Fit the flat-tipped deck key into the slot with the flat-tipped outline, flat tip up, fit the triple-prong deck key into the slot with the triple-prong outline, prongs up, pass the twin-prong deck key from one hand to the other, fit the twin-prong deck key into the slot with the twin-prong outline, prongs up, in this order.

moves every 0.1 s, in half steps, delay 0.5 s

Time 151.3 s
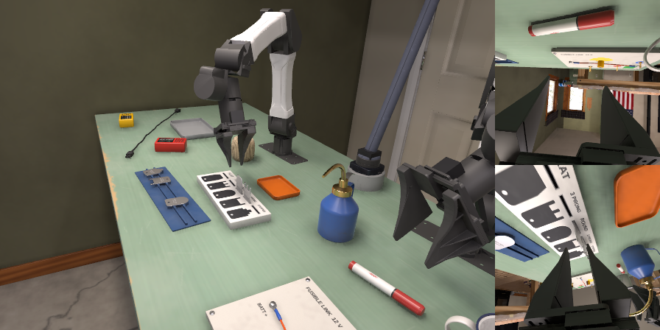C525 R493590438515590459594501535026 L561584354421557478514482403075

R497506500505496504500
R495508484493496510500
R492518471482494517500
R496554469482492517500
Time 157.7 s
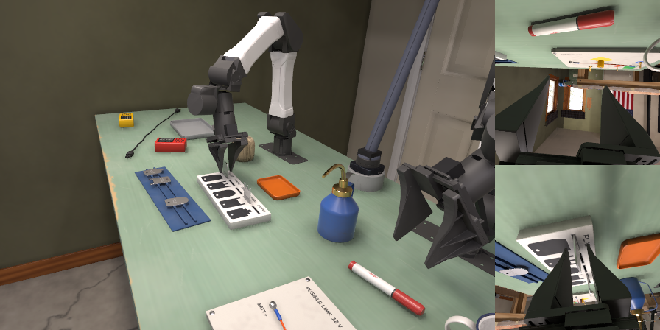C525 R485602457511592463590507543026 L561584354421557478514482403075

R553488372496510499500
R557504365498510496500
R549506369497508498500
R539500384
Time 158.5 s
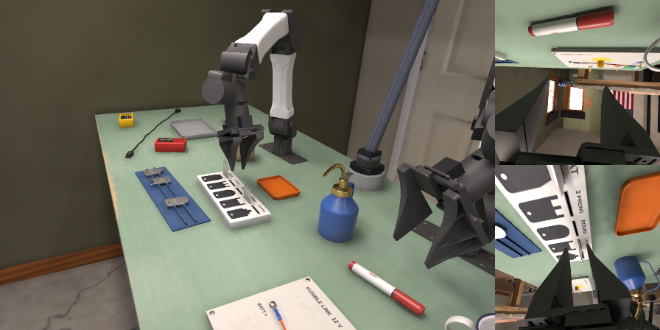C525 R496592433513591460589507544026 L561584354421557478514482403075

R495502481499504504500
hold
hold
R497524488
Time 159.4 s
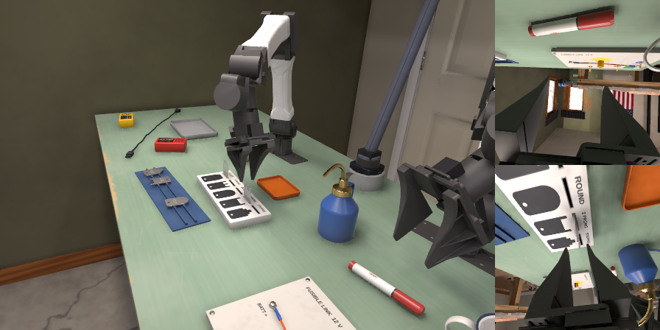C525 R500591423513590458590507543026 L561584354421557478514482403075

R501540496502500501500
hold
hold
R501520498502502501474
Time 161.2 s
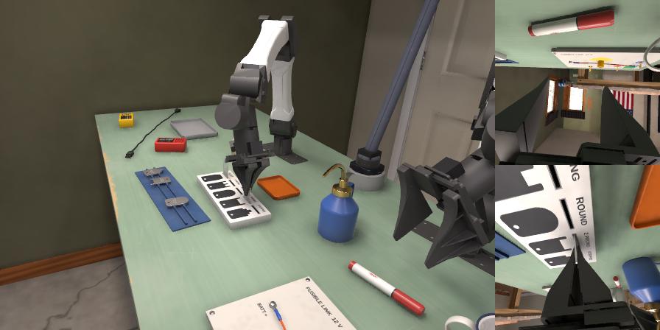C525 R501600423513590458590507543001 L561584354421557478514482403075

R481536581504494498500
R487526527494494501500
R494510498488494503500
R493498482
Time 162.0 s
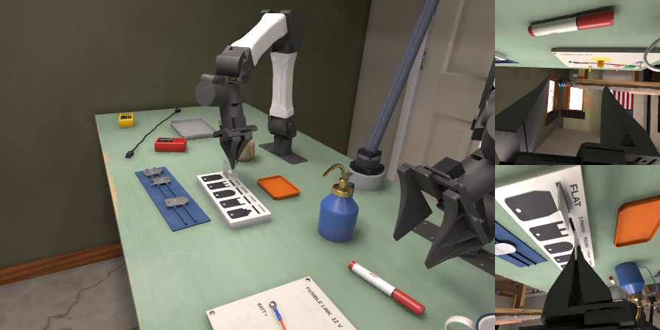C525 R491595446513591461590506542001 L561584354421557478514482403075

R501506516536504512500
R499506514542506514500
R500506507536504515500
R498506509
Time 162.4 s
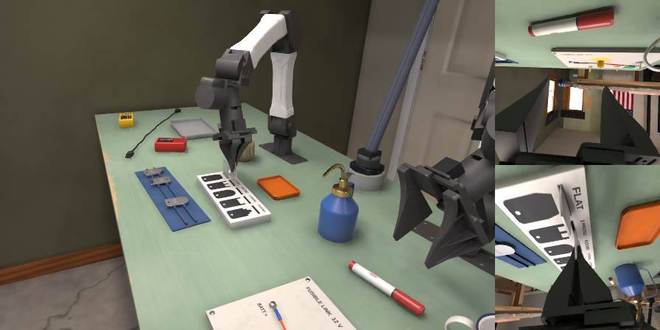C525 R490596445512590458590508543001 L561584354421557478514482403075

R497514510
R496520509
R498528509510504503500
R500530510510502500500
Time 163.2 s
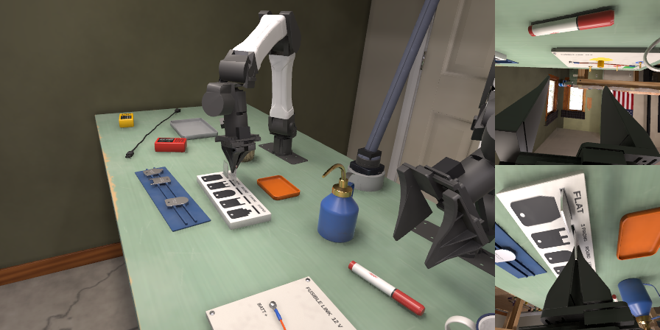C525 R491597445505597475590507544001 L561584354421557478514482403075

R459512484500498510500
R467508477495498506500
R485500476488498506500
R503500480486500502500
R514506485487500500500
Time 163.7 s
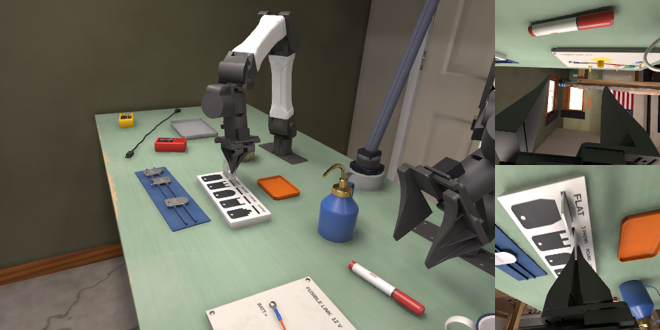C525 R490598446504597476590507544001 L561584354421557478514482403075

R519516492490500497500
R518524499496500495500
R518532503500500493500
R518536503504500491500
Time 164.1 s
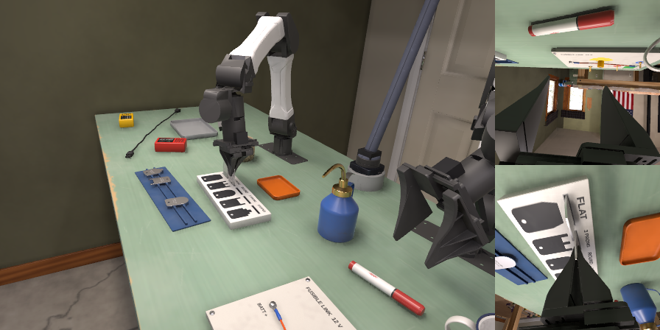C525 R489600446505597477590505544001 L561584354421557478514482403075

hold
R516534505
hold
R518528503503500492525
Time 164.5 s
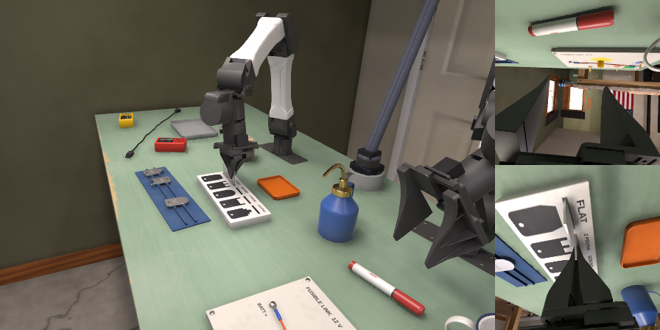C525 R490602446506597476590506544001 L561584354421557478514482403075

R514502498498500496500
R509472492494500498500
R505460486490500500500
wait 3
R511456496494502498500
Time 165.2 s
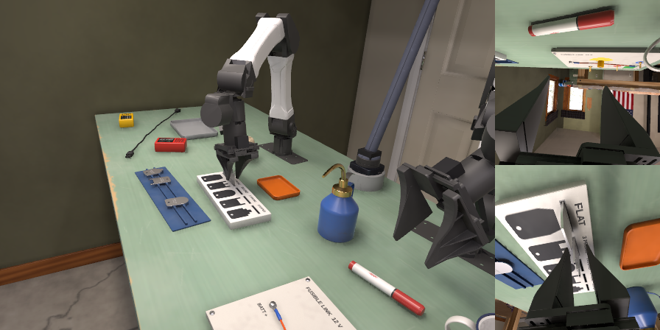C525 R491603446506597477590505544026 L561584354421557478514482403075

R509440502497506498500
R485420506493518502500
R457412507490534507522
R432438501488548509500
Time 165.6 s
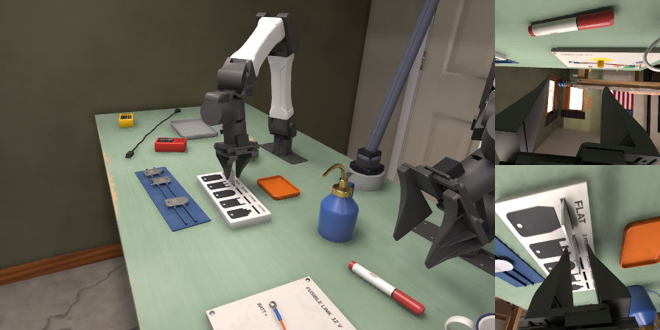C525 R490601446506597475590506544026 L561584354421557478514482403075

R416472494487558507500
R415496496488564506500
R419508494488564506500
R420512492486564505500
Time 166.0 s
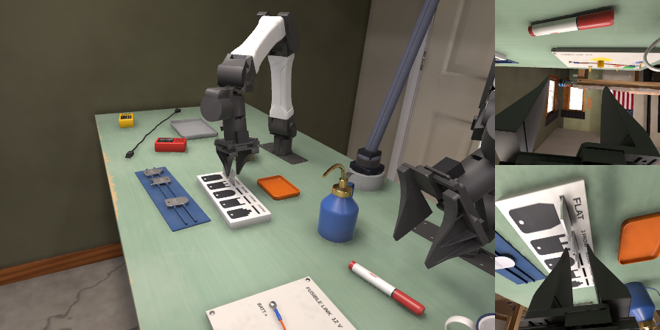C525 R490598446506597475590506543026 L561584354421557478514482403075

R420510492485564506500
R419506494485566506500
R418504495485566506500
R418504495485566506500
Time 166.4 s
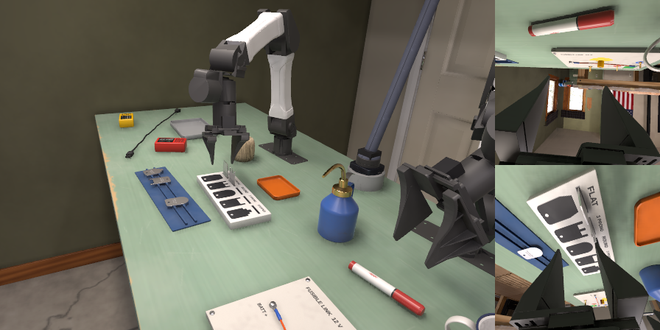C525 R481591447496595469598510519048 L561584354421557478514482403075

R416504494484564508500
R416502491484564508500
R418502493484564508500
R418502493484564508500
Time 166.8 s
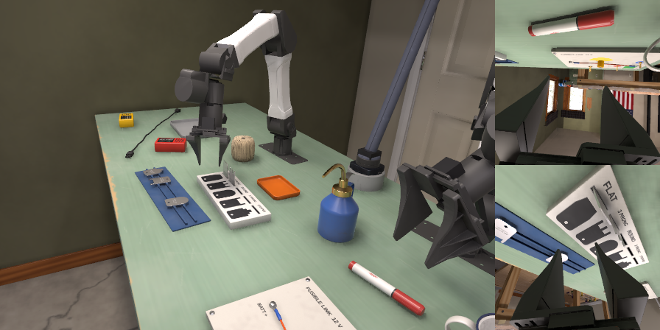C525 R472593448487594467599511492048 L561584354421557478514482403075

R416502494484564508500
R416504499484566508500
R416504499484566508500
R414504500484566508500
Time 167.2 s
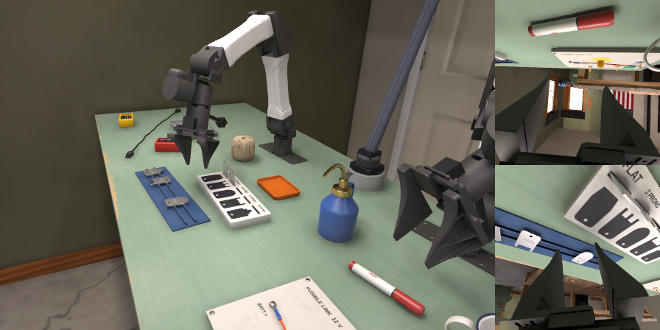C525 R463594449478592468593510465048 L561584354421557478514482403075

R416504501486564509500
R419504501486564509500
R420506502486562509500
R428506503487556507500
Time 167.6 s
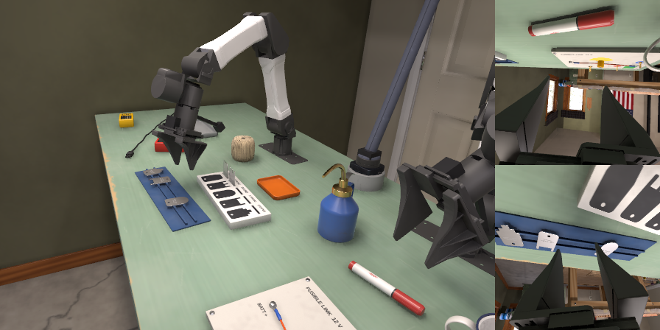C525 R456595450469590469582509444048 L561584354421557478514482403075

R435506503488548506500
R443504502491538506500
R453504499494530505500
hold
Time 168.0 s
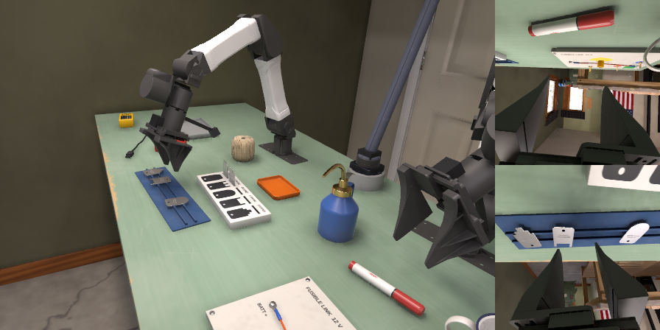C525 R446596452459588475562506422048 L561584354421557478514482403075

hold
hold
hold
R485522496499494504500
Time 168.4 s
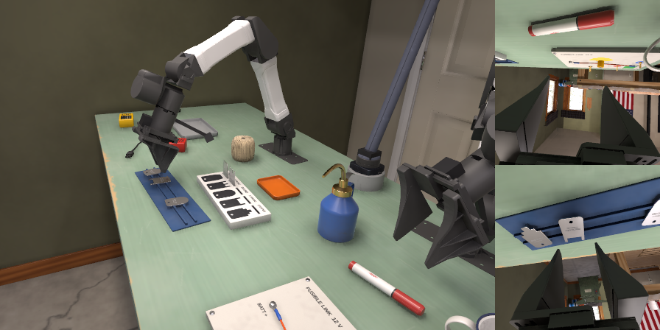C525 R440597453454587480545503411048 L561584354421557478514482403075

R491542496499484504500
R495560496499480504500
R503576502502480501500
R504572505501484498500
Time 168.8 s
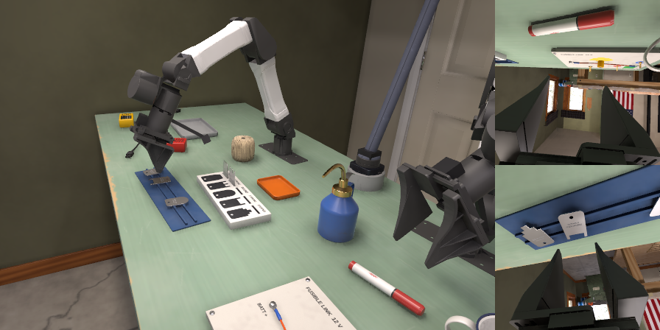C525 R438597453453586481541502409048 L561584354421557478514482403075

R499558502501490498500
R496542499
hold
hold
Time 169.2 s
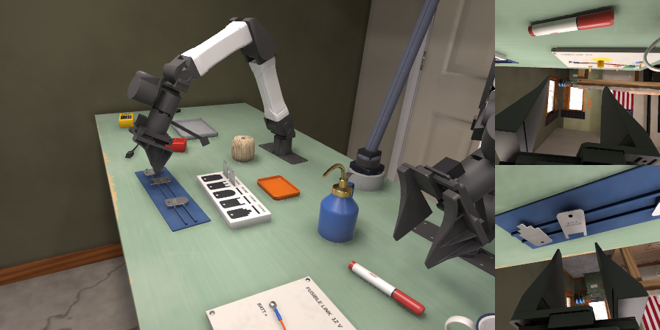C525 R438599452452585479544502410048 L561584354421557478514482403075

R499524502
hold
R502526504501498496460
R502526504501498496460
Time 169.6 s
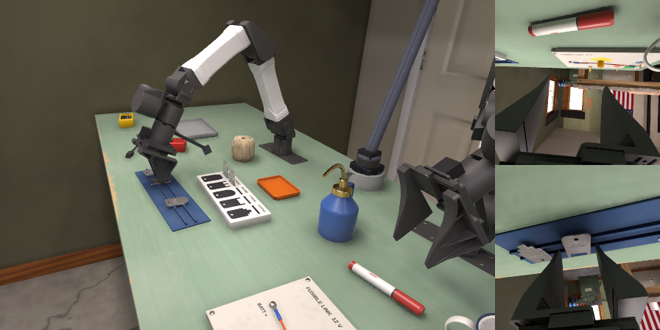C525 R439606453454586478548504413048 L561584354421557478514482403075

R502526504501498496460
R502526504501498496490
R502526504501498496490
R502526504501498496490
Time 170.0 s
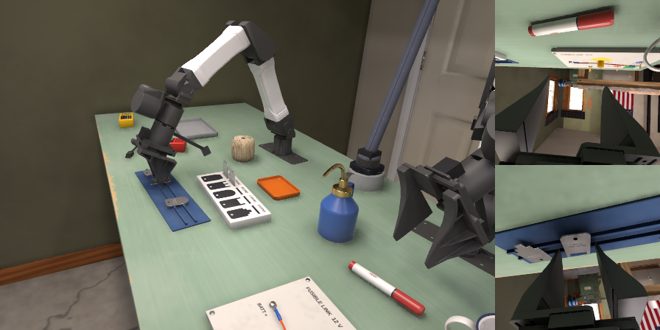C525 R438606452453585477548504413048 L561584354421557478514482403075

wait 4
R502476504498498499500 L490480520511508498460
R504432501496496502500 L478458539521516499460
R523406493492490507500 L461424558532524497462
R544386478490482513500 L444392573540532498500
R554368458481478528500 L432380579546536495500
R564372446475474539500 L430386582550538490500
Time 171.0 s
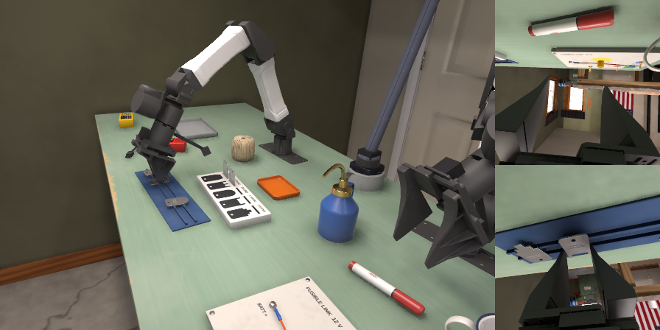C525 R438606452453585477548503413034 L561584354421557478514482403075

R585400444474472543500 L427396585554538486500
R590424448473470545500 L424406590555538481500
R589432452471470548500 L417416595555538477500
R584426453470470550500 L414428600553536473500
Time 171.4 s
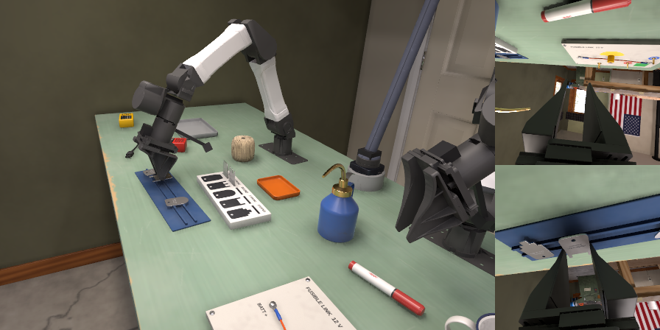C525 R441598452452584475550503414034 L555573358420559492503491401028

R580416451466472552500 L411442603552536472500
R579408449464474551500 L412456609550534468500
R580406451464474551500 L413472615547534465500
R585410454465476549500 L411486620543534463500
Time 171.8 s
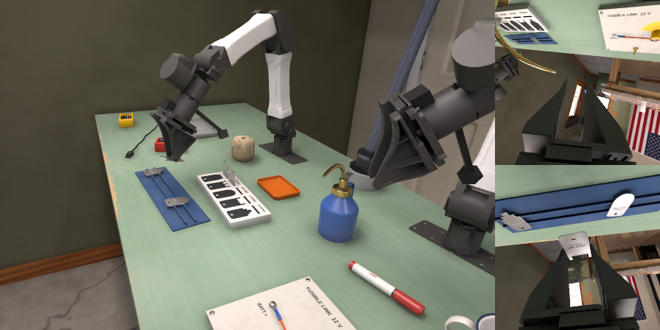C525 R455585444444572459562503422034 L540556366423561518484508402028

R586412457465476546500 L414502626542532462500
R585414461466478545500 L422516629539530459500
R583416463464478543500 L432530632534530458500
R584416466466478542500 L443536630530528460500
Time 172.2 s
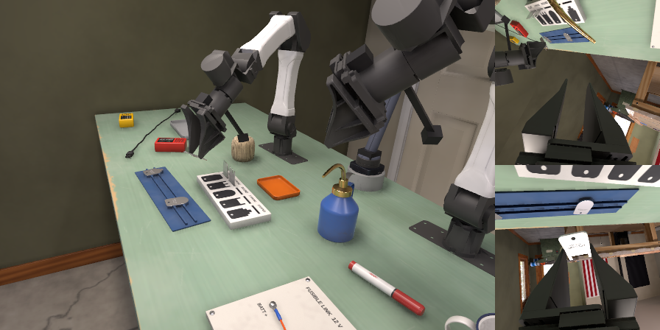C525 R471577438441555441573507432034 L523546379434561543467528410028

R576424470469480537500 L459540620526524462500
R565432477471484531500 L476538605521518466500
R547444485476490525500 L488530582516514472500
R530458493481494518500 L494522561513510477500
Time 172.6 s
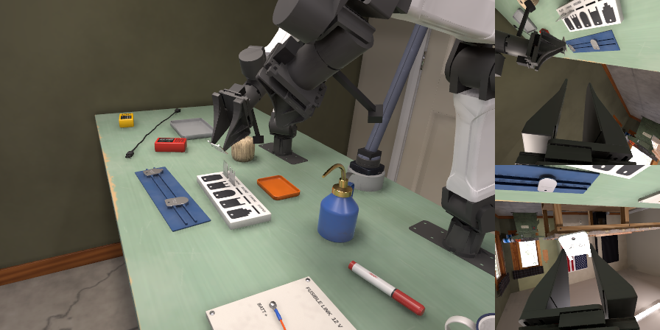C525 R486568431443536426581513443034 L507546395451561563456545422028

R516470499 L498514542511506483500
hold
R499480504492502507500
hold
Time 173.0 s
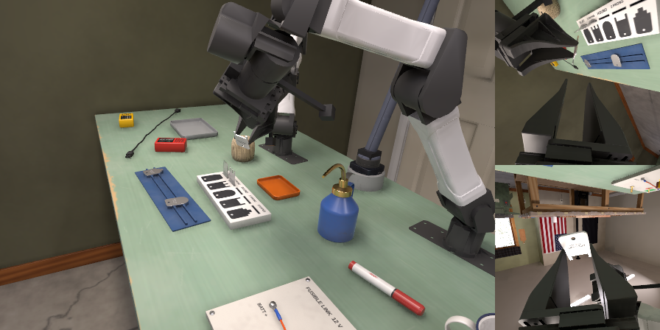C525 R499561426450519416586519453034 L498552412468559574453557433028

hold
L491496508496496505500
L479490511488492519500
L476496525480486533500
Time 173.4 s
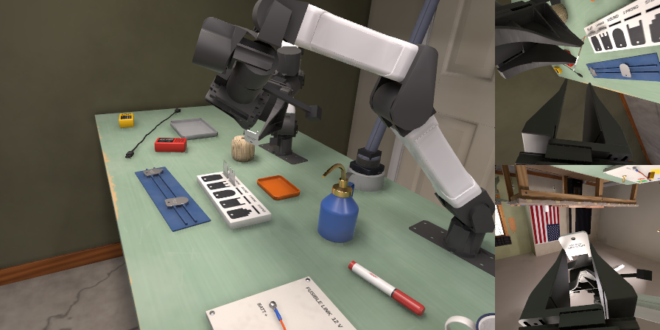C525 R503559425452514414587521455034 L497553417473559576453561436028

L479498537473482545500
L486496547474482551500
L485496549480484550500
L478508536486488537500
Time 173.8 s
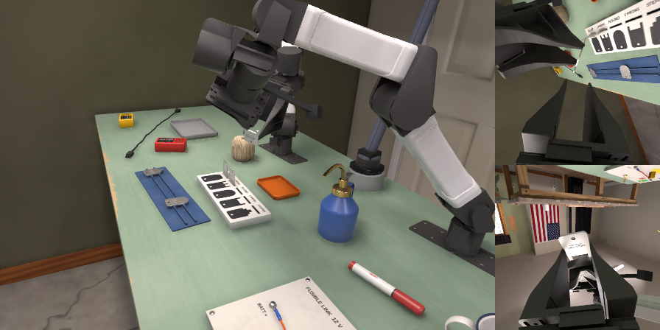C525 R503559425451514414586522455034 L497554417473559576454562436028

L477522520493490522500
L477520507496492512500
L484508501
hold
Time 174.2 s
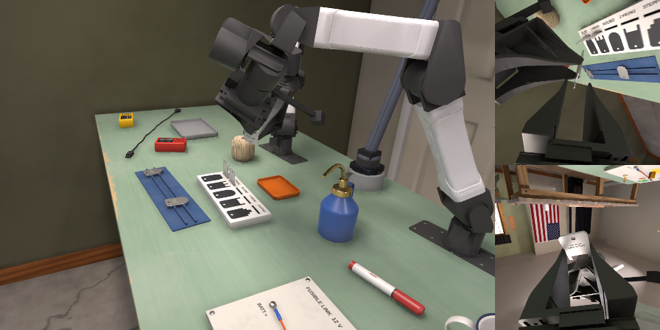C525 R503559425451514414586522455034 L501558425464563568450549428028

L491490498500496507472
hold
hold
hold
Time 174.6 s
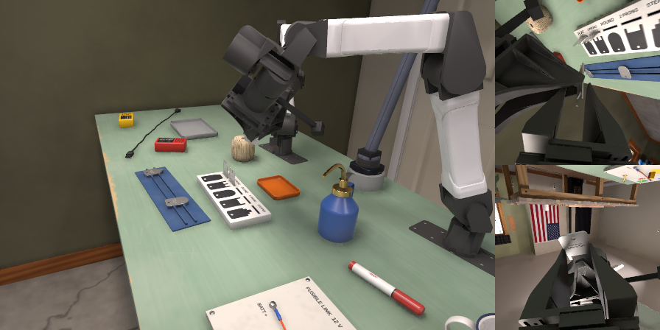C525 R503559425452514414587522455034 L499562427459563566449544426028

hold
L497492500499496504500
hold
hold
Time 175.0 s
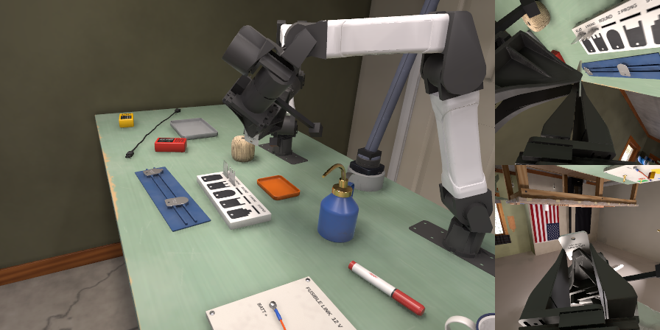C525 R503559425452514414587522455034 L498562427458563565449543426002

R499484504493502502520
R498484503
hold
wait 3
R501494516497504500500
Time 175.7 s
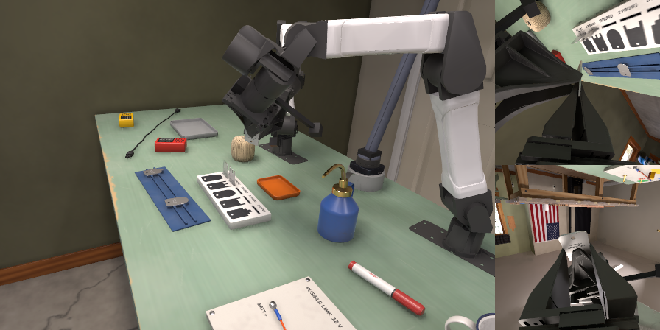C525 R503559425452514414587522455049 L498562427458563566449543426001

R508510536505506496500
R520508563512508494500 L498502499494502505500
R538496589516508492500 L498524496485510503500
R547482606517508491500 L498544496472520507500
R550472616519508492500 L500562497463530509500
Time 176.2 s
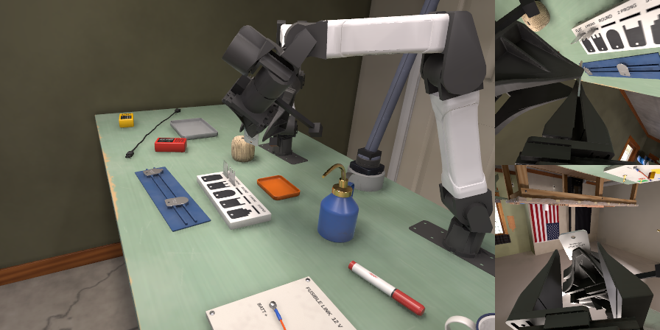C525 R503559425452514414587522455054 L498562427458563565449543425001

R541464614518508493500 L498574499454538510500
R528456602514506495500 L498578499452544511500
R515462587510506497500 L498572496450546512500
R506476565507506498500 L499564494452548514500
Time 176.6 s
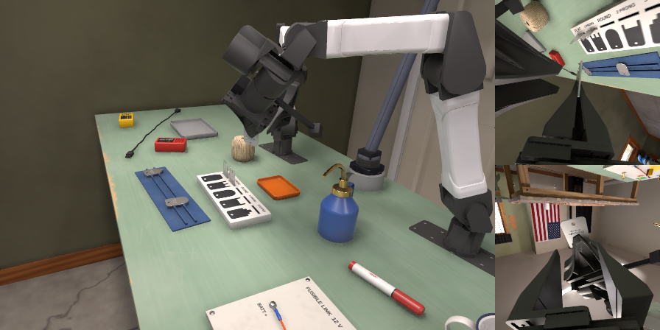C525 R508555432452515414587520455054 L498563427458564564447540425001

R500488546507504500500 L500558493452550514500
L499556492453550515500
L498556493455550513500
L495560494457552513500
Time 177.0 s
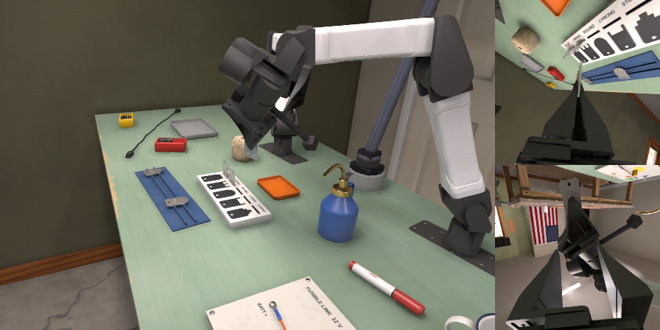C525 R516547445454519413589518457054 L498573428465573559433524430001

L490568497460548512500
L486584499465544513500
L487586500472534511500
L494582501481524505500
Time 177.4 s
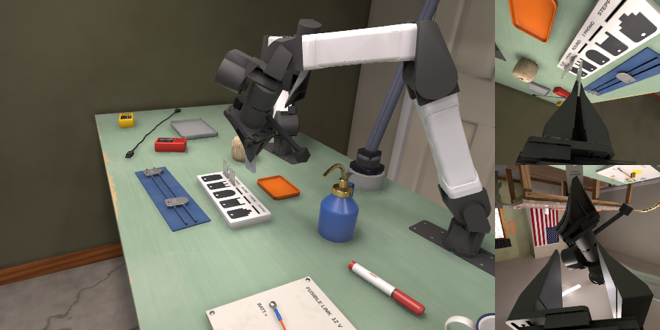C525 R517547449454522414588520457054 L498579429471581551418507443001

L496570499
L490550500
hold
hold
